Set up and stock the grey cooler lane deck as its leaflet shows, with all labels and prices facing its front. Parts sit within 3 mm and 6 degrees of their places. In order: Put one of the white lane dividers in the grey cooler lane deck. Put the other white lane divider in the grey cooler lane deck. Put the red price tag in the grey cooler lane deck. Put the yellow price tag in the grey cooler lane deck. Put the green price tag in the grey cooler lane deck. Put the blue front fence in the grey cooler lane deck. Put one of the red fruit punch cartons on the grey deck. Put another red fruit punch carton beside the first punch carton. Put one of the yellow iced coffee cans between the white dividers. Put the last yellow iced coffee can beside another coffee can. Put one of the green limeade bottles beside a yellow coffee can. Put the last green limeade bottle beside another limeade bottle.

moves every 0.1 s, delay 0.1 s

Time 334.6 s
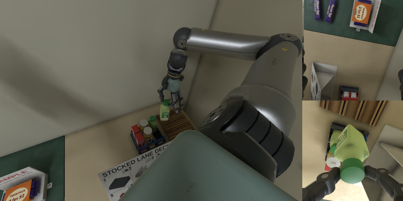C547 R520622361487598485575500434028t500476645i523579645m500522646r477583644e595545340 L370569272500600500448500586126t500576645i523426647m500426647r477426647e394491200 E454547

R491494486500489501500e491489505
R491495486500489501500
R491494486500489501500
R491494485500489500500e486469503
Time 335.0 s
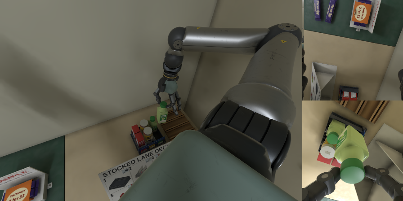C547 R515620354490598482586500449028t500476645i523579645m500522646r477583644e590537343 L371570272500600500448500586126t500576645i523426647m500426647r477426647e394491200 E454547

R490498485500489500500e484466503
R489515484500488501500e476474507
R489533483500487501500
R493540489500491501500
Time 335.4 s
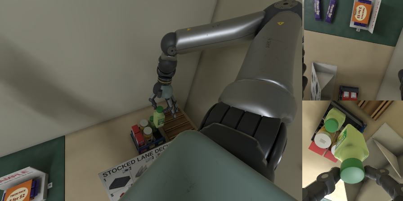C547 R510628348493598480594500466028t500476645i523579645m500522646r477583644e581526346 L371570272500600500448500586126t500576645i523426647m500426647r477426647e394491200 E454547

R498537496
R501529499
R502520499
R501511498
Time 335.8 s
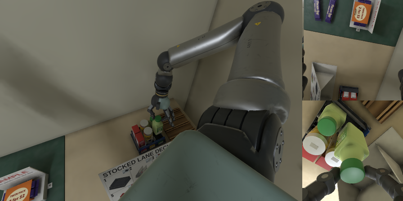C547 R510641347493598480595500469028t500476645i523579645m500522646r477583644e576529349 L371570272500600500448500586126t500576645i523426647m500426647r477426647e394491199 E454547

R501504498
R500501499
hold
hold
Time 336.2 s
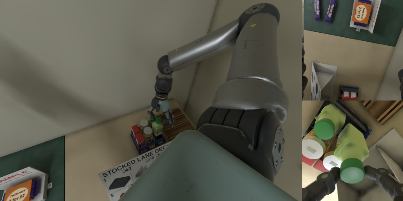C547 R509644347493598480595500469028t500476645i523579645m500522646r477583644e575530351 L371570272500600500448500586126t500576645i523426647m500426647r477426647e394491200 E454547

hold
R501498498
hold
hold
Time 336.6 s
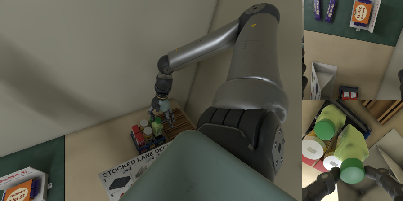C547 R510644347493598480595500469028t500476645i523579645m500522646r477583644e575530350 L371570272500600500448500586126t500576645i523426647m500426647r477426647e394491200 E454547

hold
hold
hold
hold
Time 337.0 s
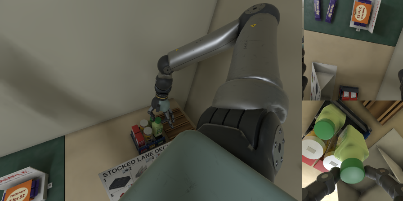C547 R510644347493598480595500469028t500476645i523579645m500522646r477583644e575530350 L371570272500600500448500586126t500576645i523426647m500426647r477426647e394491200 E454547

R501498498
hold
hold
hold
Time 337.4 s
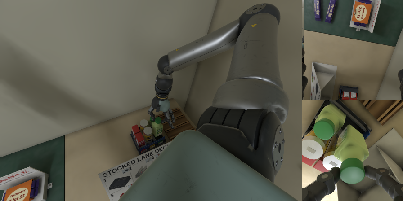C547 R510644347493598480595500469028t500476645i523579645m500522646r477583644e575530350 L371570272500600500448500586126t500576645i523426647m500426647r477426647e394491200 E454547

R500500499501500499500
R500501500501500498500
R499501501501501498500
R499501501501501498500
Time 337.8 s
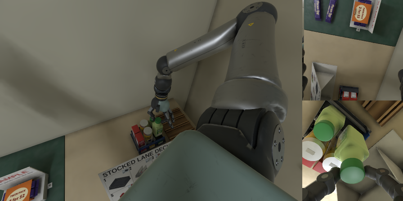C547 R510644348495598481595499469028t500476645i523579645m500522646r477583644e573529351 L371570272500600500448500586126t500576645i523426647m500426647r477426647e394491200 E454547

R500504499
R500506498
R499507499
R498507499
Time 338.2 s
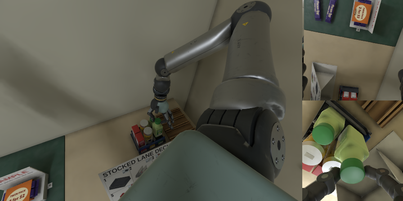C547 R509647348496598481595498468028t500476645i523579645m500522646r477583644e570529352 L371570272500600500448500586126t500576645i523426647m500426647r477426647e394491200 E454547

R498508498
R499509499
R501511499
R501513499
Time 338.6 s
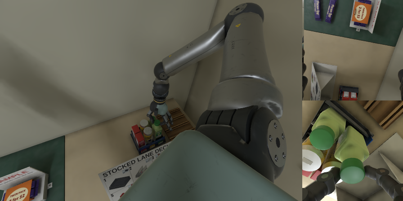C547 R509652348496598481595498468028t500476645i523579645m500522646r477583644e567530354 L371570272500600500448500586126t500576645i523426647m500426647r477426647e394491200 E454547

R501514499
R500513499
R500510499
R500507499
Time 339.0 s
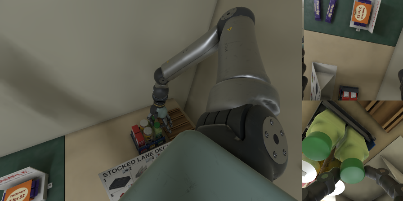C547 R508659348496598481595498468028t500476645i523579645m500522646r477583644e563534356 L371570272500600500448500586126t500576645i523426647m500426647r477426647e394491199 E454547

R501503498
hold
hold
hold
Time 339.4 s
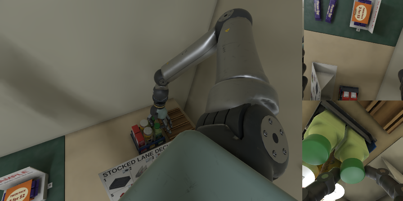C547 R509660348496598482595498468028t500476645i523579645m500522646r477583644e563534356 L371570272500600500448500586126t500576645i523426647m500426647r477426647e394491200 E454547

R500500499t500511497i500499500m500482493r500504497
Rt500504499m500494498r500502499
Rt500499500i500501500m500500501r500501500
Ri500501500m500501500
Rt500499500
Rt500499500m500500499
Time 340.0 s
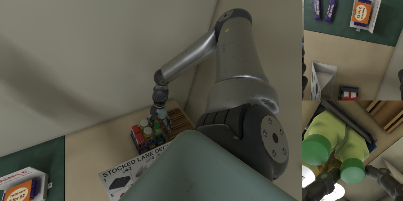C547 R509660348496598481595498468032t500475645i523579645m500524647r477584643e563534356 L371570272500600500448500586126t500576645i523426647m500426647r477426647e394491200 E454547

Rt500496500i500504498m500503500r500503498
Rt500492500i500510494m500507500r500508495
Rt500489500i500514492m500510500r500513491
Rt500490500i500513492m500510500r500513491
Rt500494500i500511492m500506500r500509493
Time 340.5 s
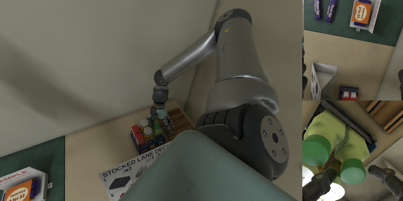C547 R509660348496598481595498468050t500466645i523592637m500533647r477595636e563534356 L371570272500600500448500586126t500576645i523426647m500426647r477426647e394491200 E454547

Ri500510492
R500498498r500505496
R500492499
R500485499t500499500i500503498
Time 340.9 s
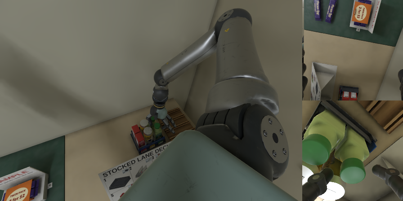C547 R509660348496598481595498468055t500463645i523601630m500536647r477600631e563534356 L371570272500600500448500586126t500576645i523426647m500426647r477426647e394491200 E454547

R500475498r500502498
R500467498501500500500r500502498
R500463498505500499500e513486491
R500465498508500497500r500503497e507486493
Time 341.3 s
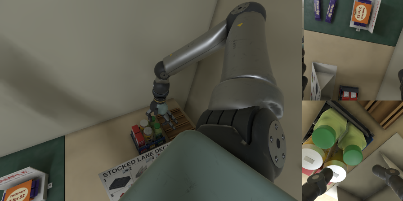C547 R509648348496599483595499468055t500463645i523603629m500536647r477600631e568530353 L371570272500600500448500586126t500576645i523426647m500426647r477426647e394491200 E454547

R499477497509500497500e497487497
R499490497509500498500e490487499
R500497498507500498500e489491501
R500499499505500499500
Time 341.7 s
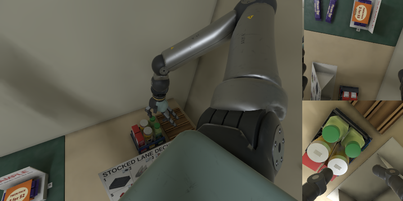C547 R508640348500600498595500467055t500463645i523603629m500536647r477600631e569523351 L371570272500600500448500586126t500576645i523426647m500426647r477426647e394491200 E454547

hold
hold
hold
hold
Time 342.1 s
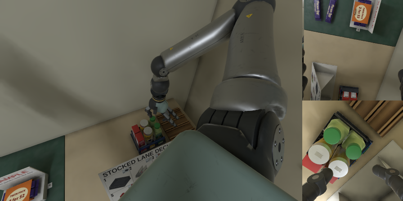C547 R508640348500600500595500468055t500463645i523603629m500536647r477600631e568523351 L371569272500600500448500586126t500576645i523426647m500426647r477426647e394491200 E454547

R507498504
R515497510
R526495516
R534494522501500499500
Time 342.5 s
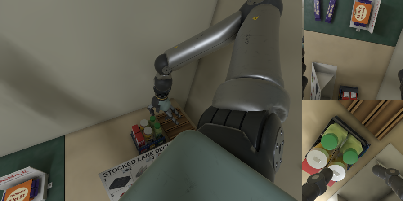C547 R515639353500600500595500468055t500463645i523603629m500536647r477600631e578527348 L371570272500600500448500586126t500576645i523426647m500426647r477426647e395491200 E454547

R536494523e532507484
R536494523e520491484
R536493524e512481484
R535493524500500499500
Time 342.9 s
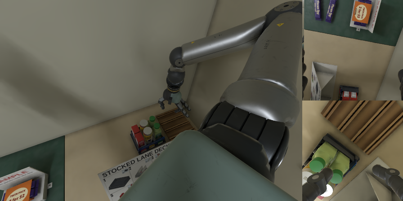C547 R530637364500600500595500467055t500463645i523603629m500536647r477600631e588525340 L370570272500600500448500586126t500576645i523426647m500426647r477426647e393491200 E454547

R529494519
R520496512
R511497506
R505498501
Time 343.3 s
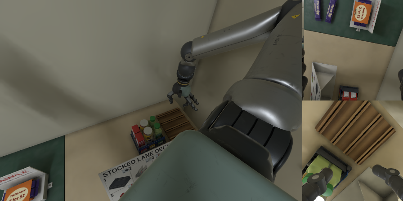C547 R539635371500600500595500467055t500463645i523603629m500536647r477600631e590520337 L370570272500600500448500586126t500576645i523426647m500426647r477426647e394491200 E454547

hold
hold
R499499498
hold
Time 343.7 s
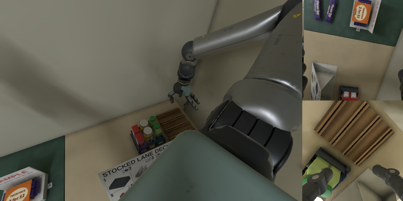C547 R540635371500600500595500467055t500463645i523603629m500536647r477600631e590520337 L370570272500600500448500586126t500576645i523426647m500426647r477426647e394491200 E454547

hold
hold
hold
hold
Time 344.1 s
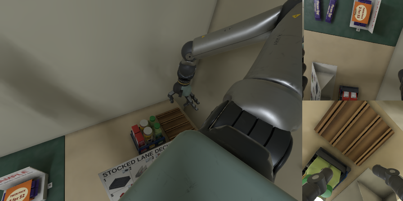C547 R539635371500600500595500467055t500463645i523603629m500536647r477600631e590520337 L370570272500600500448500586126t500576645i523426647m500426647r477426647e394491200 E454547

hold
hold
hold
hold
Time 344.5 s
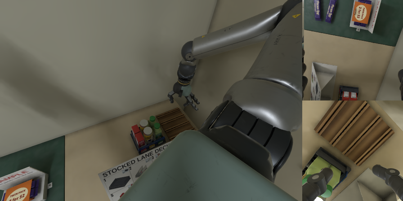C547 R539635371500600500595500467055t500463645i523603629m500536647r477600631e590520337 L370570272500600500448500586126t500576645i523426647m500426647r477426647e394491200 E454547

done
